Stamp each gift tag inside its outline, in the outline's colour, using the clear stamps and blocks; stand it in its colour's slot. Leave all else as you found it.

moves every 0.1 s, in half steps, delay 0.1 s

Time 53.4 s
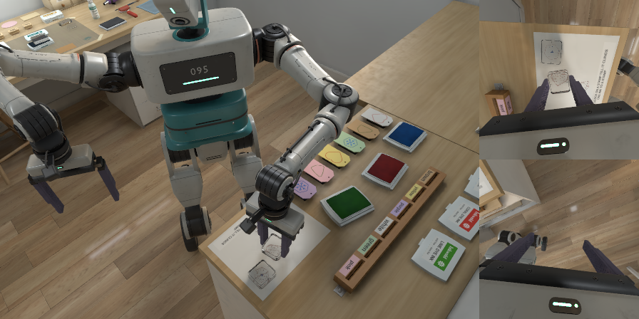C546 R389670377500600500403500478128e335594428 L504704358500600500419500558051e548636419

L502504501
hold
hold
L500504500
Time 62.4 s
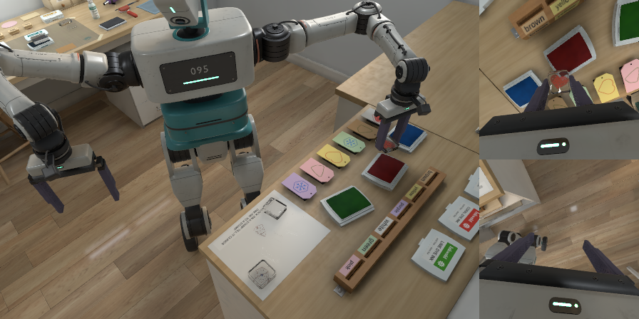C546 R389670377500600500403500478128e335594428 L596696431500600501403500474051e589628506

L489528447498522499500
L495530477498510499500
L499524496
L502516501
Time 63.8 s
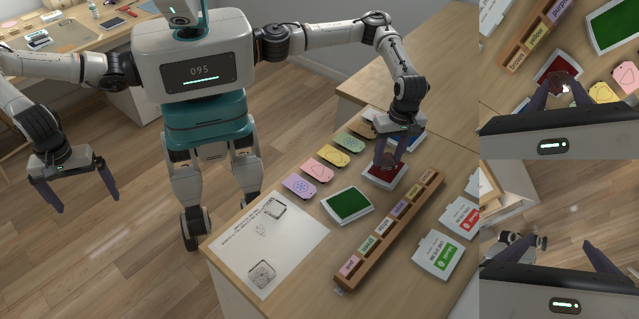C546 R389670377500600500403500478128e335594428 L590696426500600500400500494051e590628502

L407490539502546501500
L395498543501552503500
L398504542501552503500
L410510538501546503500
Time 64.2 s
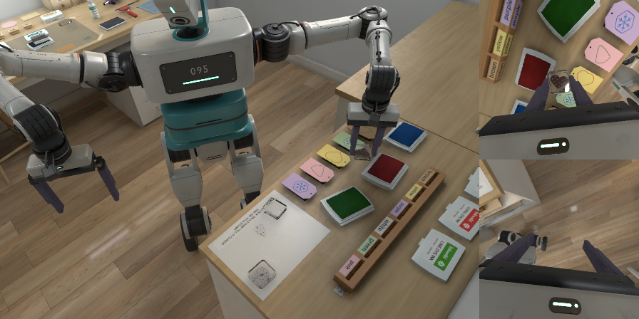C546 R389670377500600500403500478128e335594428 L569695435501600500405501530051e589627508

L433520527501532503500
L458528517501520503500
L480526508499510502500
L495518502
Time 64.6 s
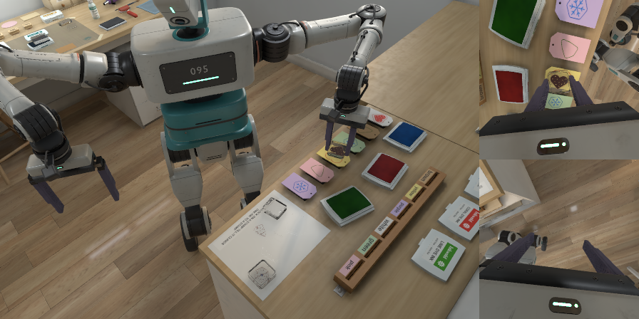C546 R389670377500600500403500478128e335594428 L559699439500600500411500546051e588627508

L500510500500500500500
hold
hold
hold
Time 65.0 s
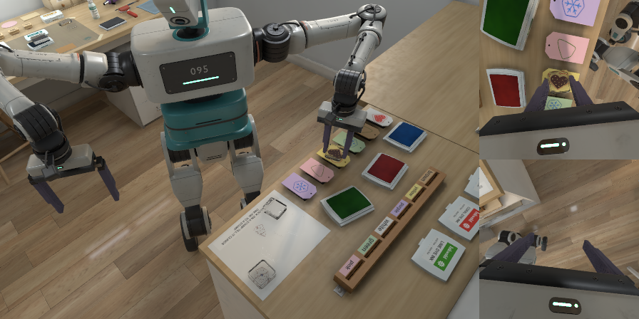C546 R389670377500600500403500478128e335594428 L558701439500600500412500547051e588627508

L500504500
L500508500
L500512500
L500514500
L500512500
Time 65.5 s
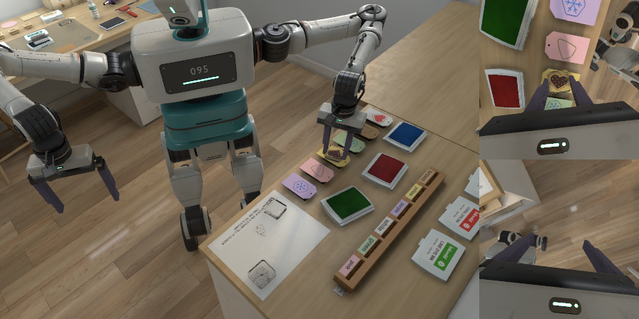C546 R389670377500600500403500478128e335594428 L558703439500600500412500547051e589627508

L500512500
hold
hold
hold
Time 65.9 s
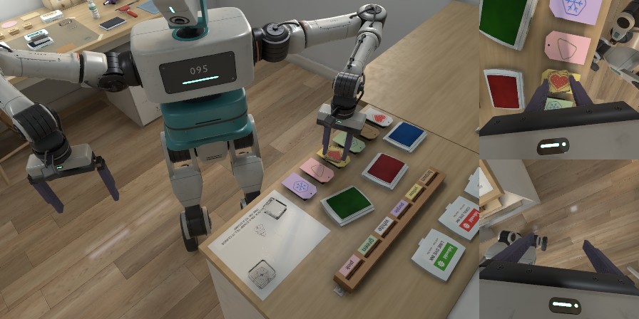C546 R388670377500600500403500478128e335594428 L558704439500600500412500547051e589627508

L500502500
L498488499
L494470492
L487456478
L471466449500504500500
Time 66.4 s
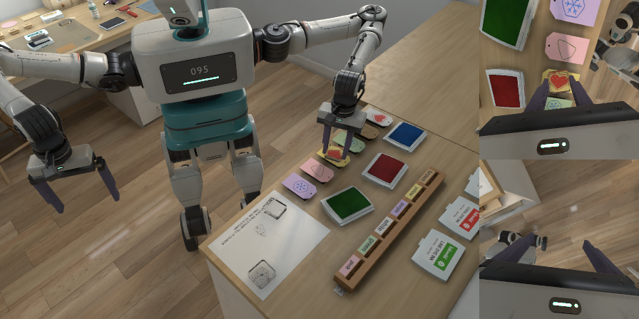C546 R389670377500600500403500478128e335594428 L557698437500600500412500547051e589628505

L456482422500506500500
Re500500500 L445494404501506498500e506514364
L442498396500508500500
L440498394498508499500
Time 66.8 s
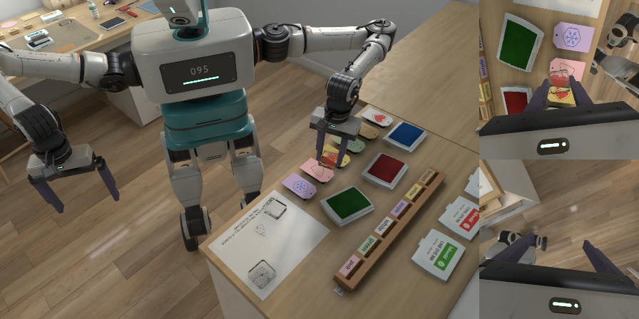C546 R389670377500600500403500478128e335594428 L548696421500600501414500550051e590631478

L438500395497508501500
L439500393497508501500
L439500393497508501500
L442504401498506499500e445500399
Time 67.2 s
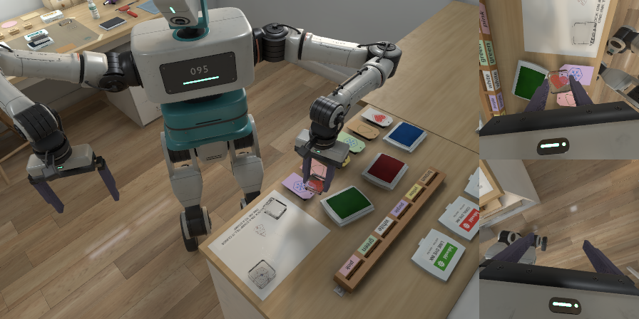C546 R389670377500600500403500478128e335594428 L534696398500600501417500555051e582633451

L449510412498506499500e448500420
L463524436
L479538463497502501500
L493544485
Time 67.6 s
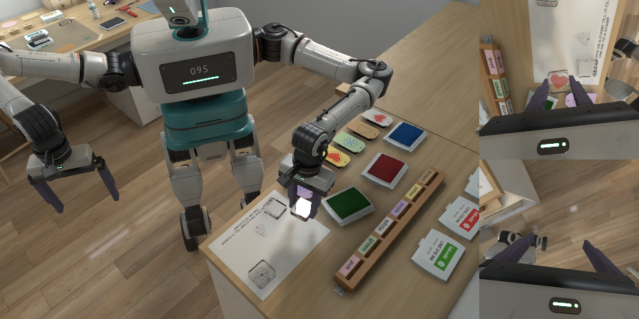C546 R389670377500600500403500478128e335594428 L524700381501600501419500558051e572635438

L499540496
L500528500
L500514500
hold
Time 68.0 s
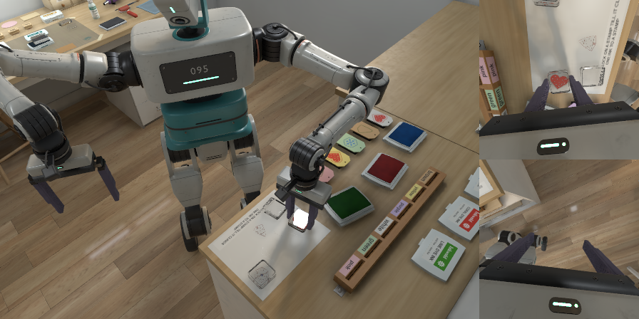C546 R389670377500600500403500478128e335594428 L524706380500600500419500558051e572638438

hold
L502500501
hold
L500500500
hold
L500500500500500500512
hold
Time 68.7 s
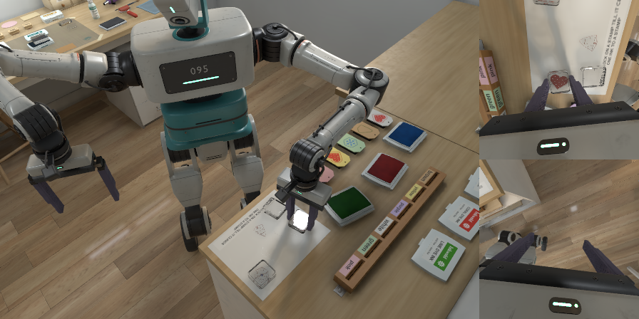C546 R389670377500600500403500478128e335594428 L524707380500600500419500558051e572638438

hold
hold
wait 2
L500492500
L497480501
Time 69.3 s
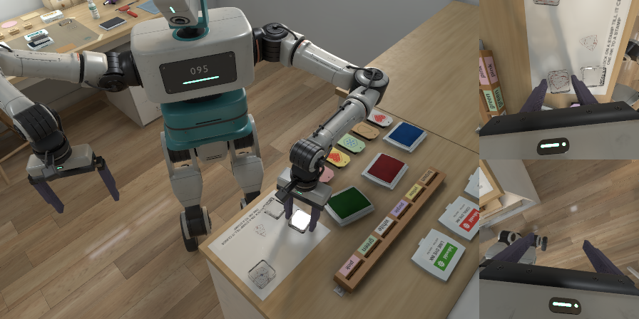C546 R389670377500600500403500478128e335594428 L524706380500600500419500558063e572637438

L492468506500502500503
L481464512500502500509
L463472527500504500500
L443482539500506500510
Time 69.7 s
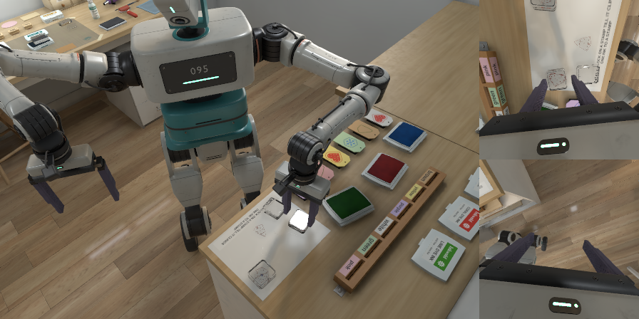C546 R389670377500600500403500478128e335594428 L520700383500600499420500560072e572635438

L437494545500506500500e490496488
L442504543502504501500e490498488
L459508530502504501500
L478508515
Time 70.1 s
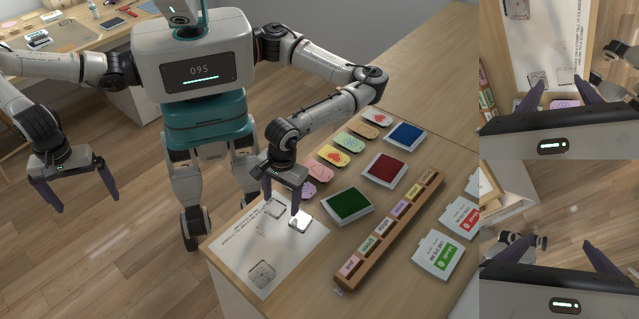C546 R389670377500600500403500478128e335594428 L508700392500600500422501563079e570635435

L492506506
hold
hold
hold
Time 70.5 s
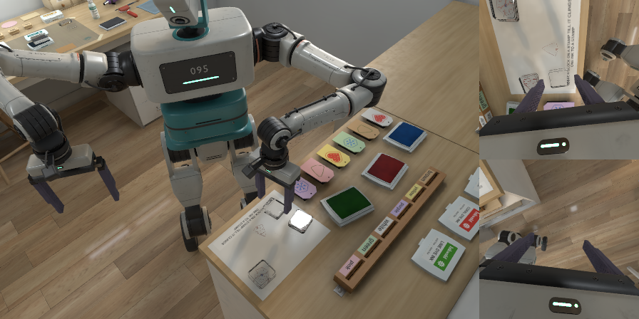C546 R389670377500600500403500478128e335594428 L507700392500600500422500563079e569635435

L500508500500500500496
L500518500500500500493
L500526500
L500528500
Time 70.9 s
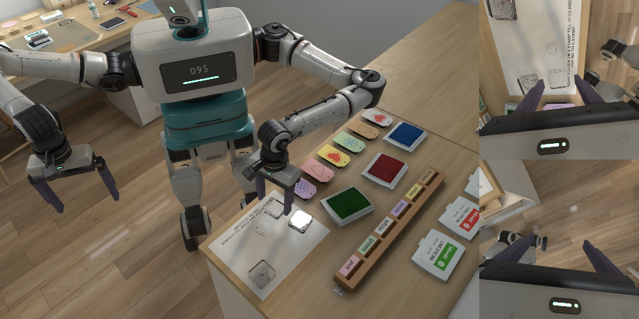C546 R389670377500600500403500478128e335594428 L507704392500600500422500563072e569637435

L500524500
L500518500
L500508500
hold
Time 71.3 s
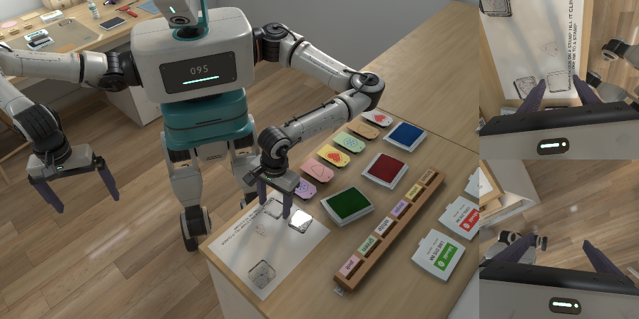C546 R389670377500600500403500478128e335594428 L507708392500600500422500563072e569639435

L500500500500500500475
hold
hold
hold
hold
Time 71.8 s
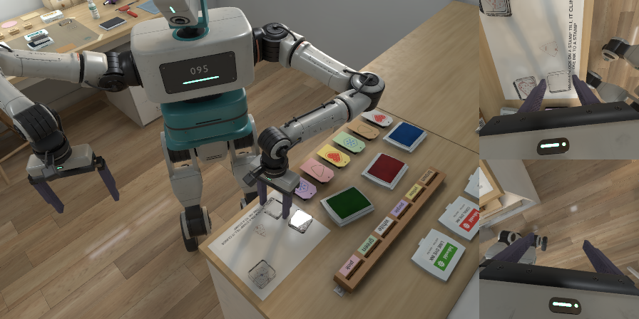C546 R389670377500600500403500478128e335594428 L507708392500600500422500563057e569639435

hold
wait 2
L500490500
L499478497
L492470487
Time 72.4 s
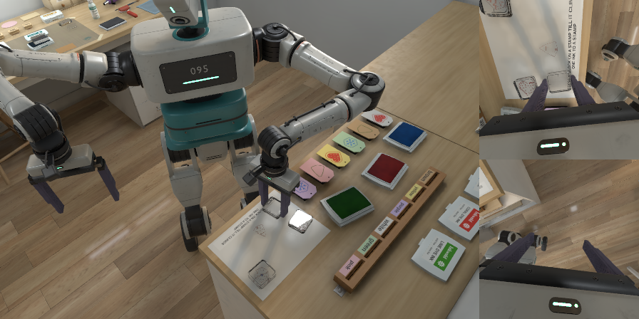C546 R389670377500600500403500478128e335594428 L507705392500600500422500563057e569638435

L482468472
L469476451
L460490433
L462506435
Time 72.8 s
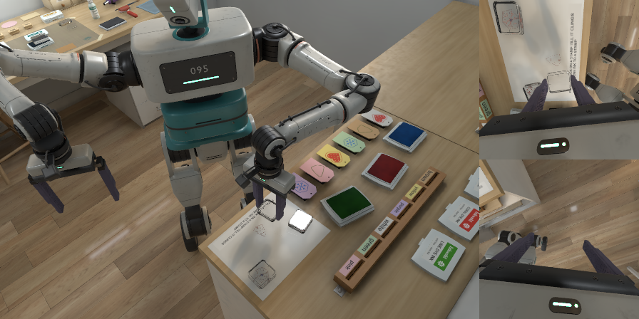C546 R389670377500600500403500478128e335594428 L500701381500600501422500563057e561636427

L470514449
L481518470
L492518487
hold
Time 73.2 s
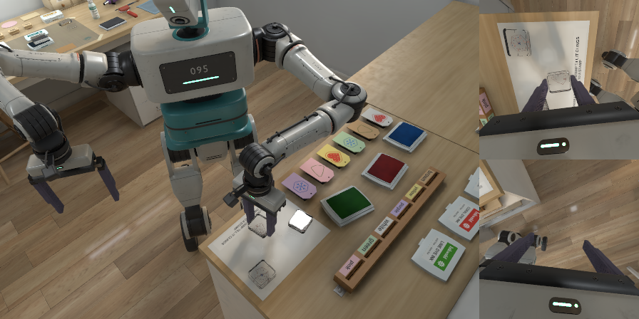C546 R389670377500600500403500478128e335594428 L496704375500600500422500563057e554638423

hold
hold
L500504500
L500510500
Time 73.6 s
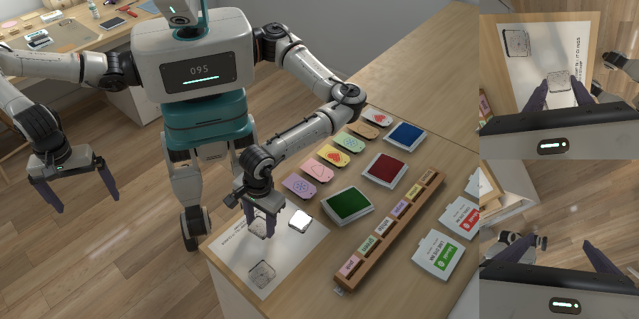C546 R389670377500600500403500478128e335594428 L496705375500600500422500563057e554638423

L500514500
L500514500e502498501
L500510500
L500508500
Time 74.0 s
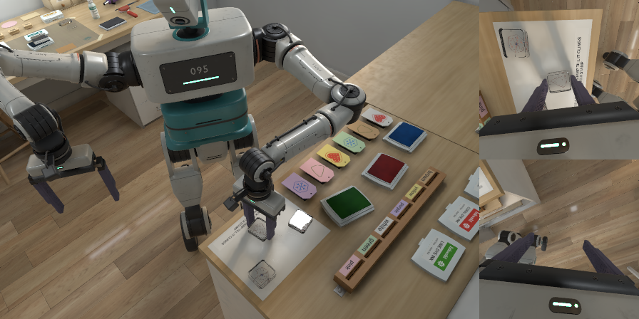C546 R389670377500600500403500478128e335594428 L496707375500600500422500563057e554638423

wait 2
L500498500
L502486501
L508464501
L518450504500498500500
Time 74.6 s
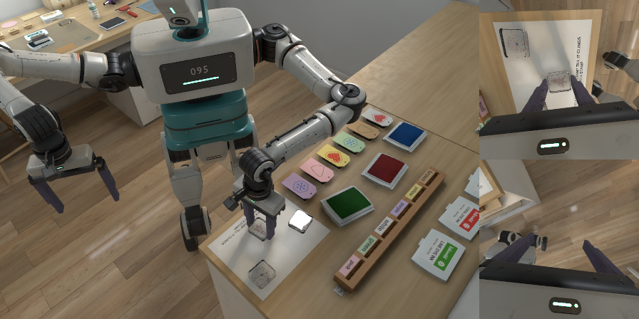C546 R389670377500600500403500478128e335594428 L497703375500600500422500563057e555636423

L544458514500494500500
L575472523500492500500
L604486531502488501500
L619496534502486501500
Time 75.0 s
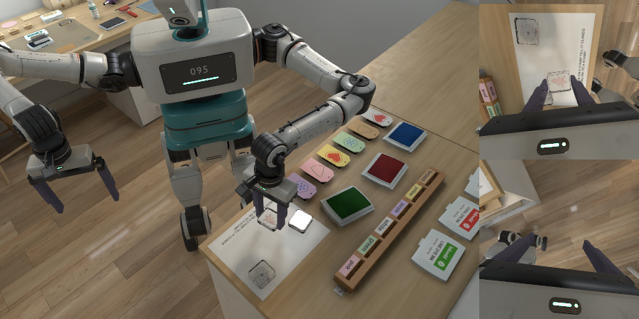C546 R389670377500600500403500478128e335594428 L509697378500600499420500559057e566634432

L625500536500486500500e576494585
L625500536500486500500e564490582
L625500536501486498500e555494583
L623502536503486499500e547494583
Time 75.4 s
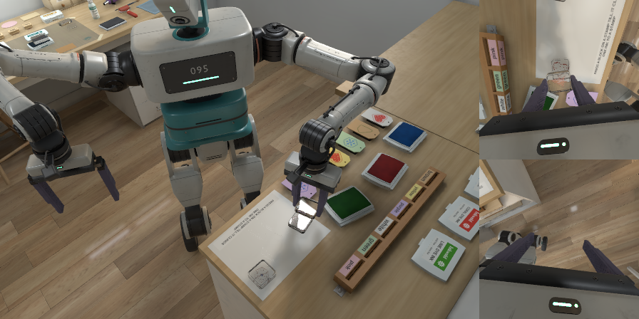C546 R389670377500600500403500478128e335594428 L539697387499600499413500549057e581633450

L610506531501488498500
L589510525501490498500
L556512516501494498500
L527512508500496500500
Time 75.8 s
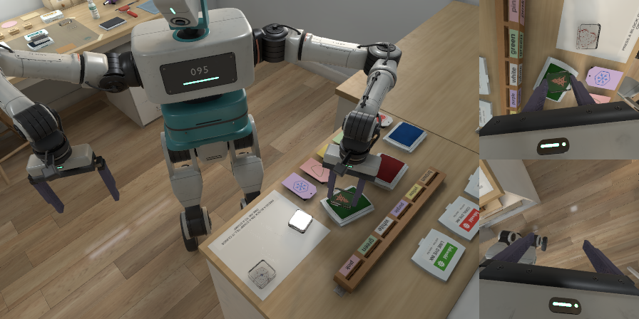C546 R389670377500600500403500478128e335594428 L559699393500600500410500543057e587633463

L510508501
hold
L500500500
hold
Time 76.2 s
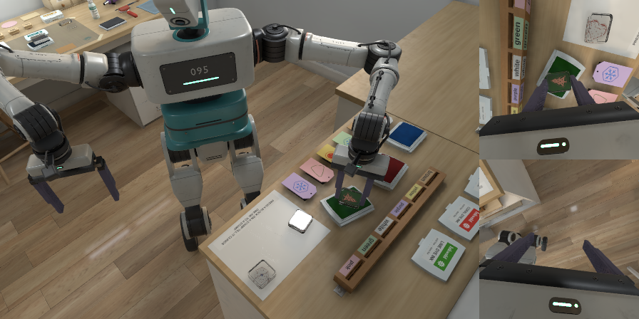C546 R389670377500600500403500478128e335594428 L560700393500600500409500542057e587633464

hold
L500504500
L499508502
L499512502
L500512500
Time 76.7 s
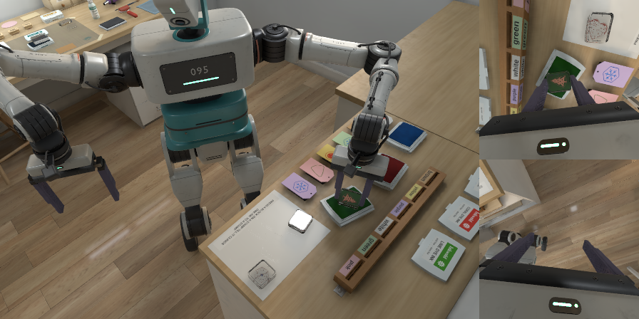C546 R389670377500600500403500478128e335594428 L560702393500600500409500542057e587634464

L500510500
L500508500
hold
hold
L500498500
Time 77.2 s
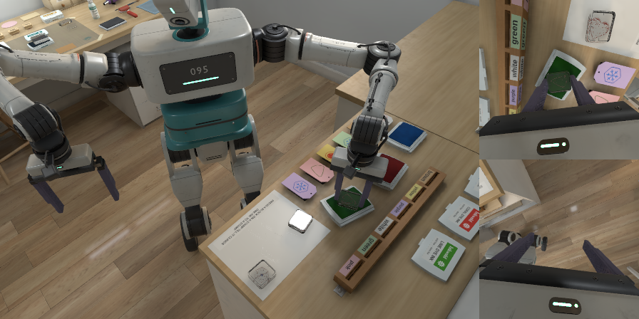C546 R388670377500600500403500478128e335594428 L560702393500600500409500542057e587634464

L499488502500500500500
L505472510
L510460525500498500500
L522468552500494500500
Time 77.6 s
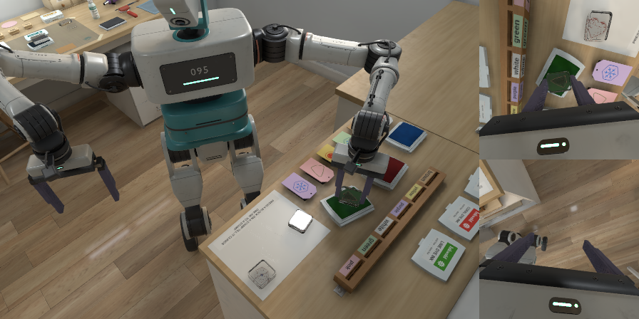C546 R389670377500600500403500478128e335594428 L561697396500600500409500541057e588632466

L531482579500490500500
L539490599502488501500
L541496610502488501500
L544500614502488501500
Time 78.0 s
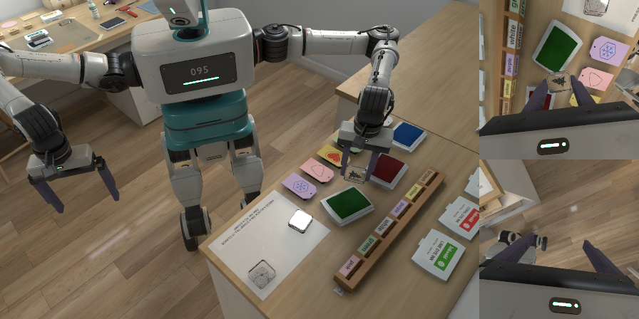C546 R389670377500600500403500478128e335594428 L570695419500600499405500533057e591630488

L544500614502488501500
L544500614502488501500
L544500614502488501500
L546500614500488500500e452488621
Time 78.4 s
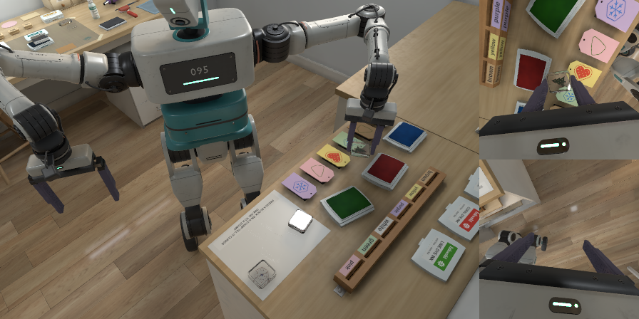C546 R389670377500600500403500478128e335594428 L579694441500600499403500525057e586626516

L544500614503488499500
L541504606502488501500
L538510596502490501500
L530518570501492498500
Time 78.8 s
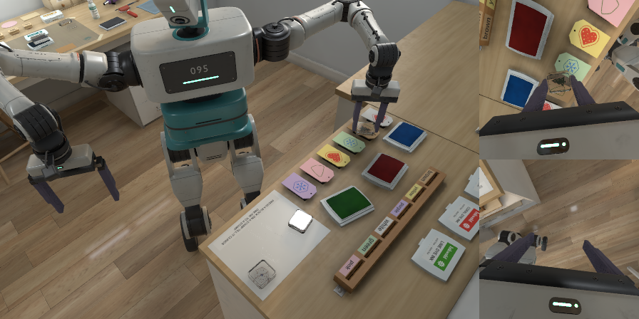C546 R389670377500600500403500478128e335594428 L587696464499600499401499517057e573624538

L518526545
L509526522
L504520506
L501510498500498500500
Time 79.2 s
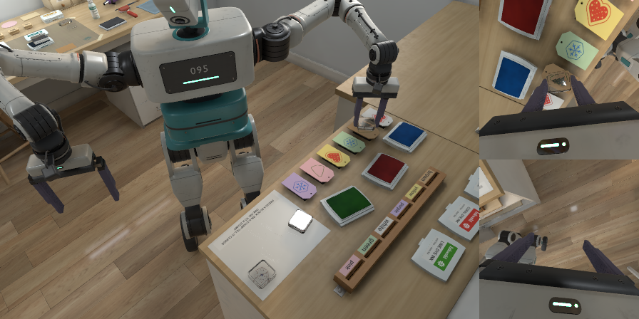C546 R389670377500600500403500478128e335594428 L590701470500600500401500515057e569623542

hold
L500500500500500500500
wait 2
L500504500
L500508500
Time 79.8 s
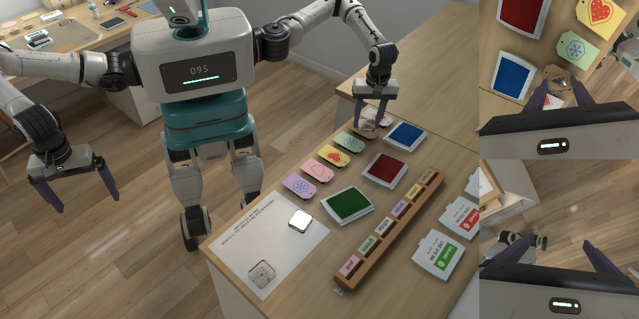C546 R389670377500600500403500478128e335594428 L590702470500600500401500514057e570623542

L500512500
L500514500e500508500
L500512500
L500512500
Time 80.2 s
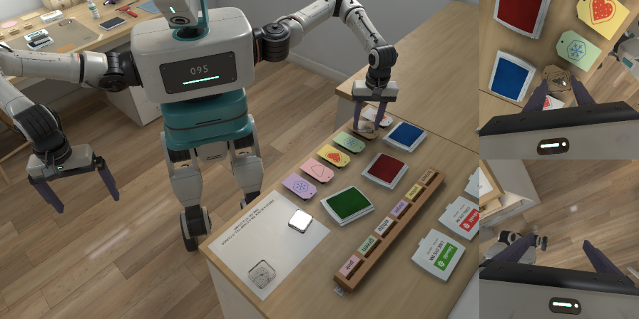C546 R388670377500600500403500478128e335595428 L590703470500600500401500514057e570624541

hold
hold
hold
hold
L500502500
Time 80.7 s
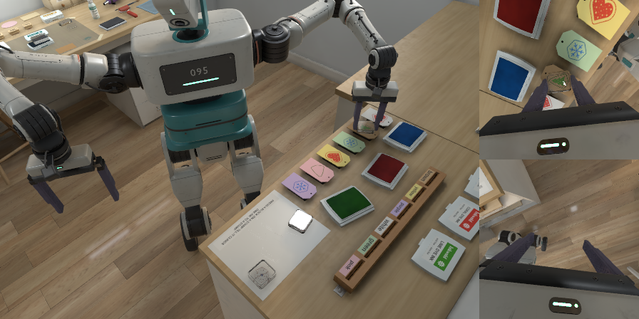C546 R388670377500600500403500478128e335595428 L590703470500600500401500514057e570623541

L498488499
L495470490500504500500
L489456477500508500500
L479466446500516500500
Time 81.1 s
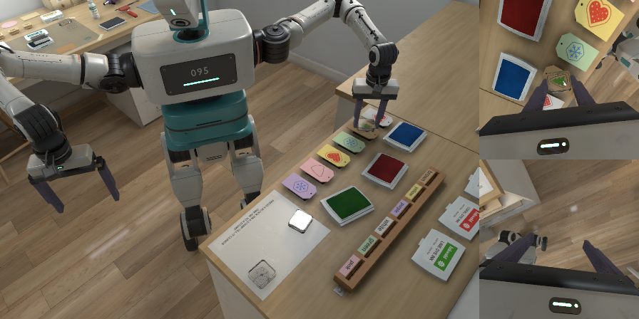C546 R389670377500600500403500478128e335595428 L589697466500600500402500519057e571623540

L468482416500524500500
L460494399502530501500
L457498389500532500500
L456500386500532500500
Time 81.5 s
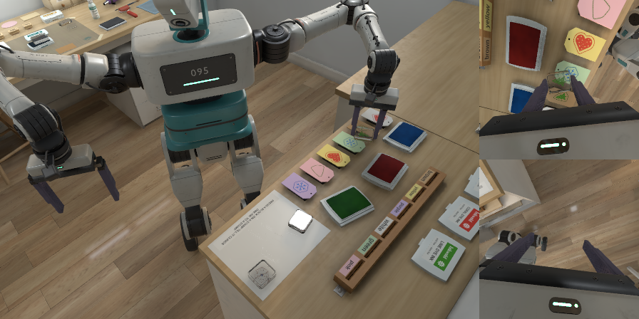C546 R389670377500600500403500478128e335595428 L580696444500600501408500540057e583625522

L454500386497532501500
L454500386497534501500
L456500386498534499500
L456500386500534500500e510518372
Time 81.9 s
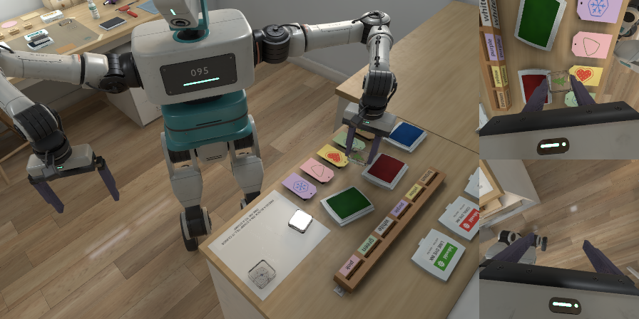C546 R389670377500600500403500478128e335595428 L570696419500600501421499562057e591631494

L456500386498534499500e497512378
L458502392498532499500e489508390
L460508403498528499500
L473518429498520499500
